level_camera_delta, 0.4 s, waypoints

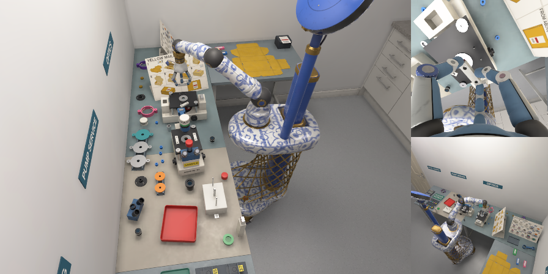R -151 1053 1413, 2 100 -1, 79 -1 61, 40, tips 0 -41 147, -2 -1 142, -35 21 146. Base. Camera 2093, 0 75 66, 100 0 0

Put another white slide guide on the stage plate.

R498544515501500501485t500507499i500500500m506491498 B500500500
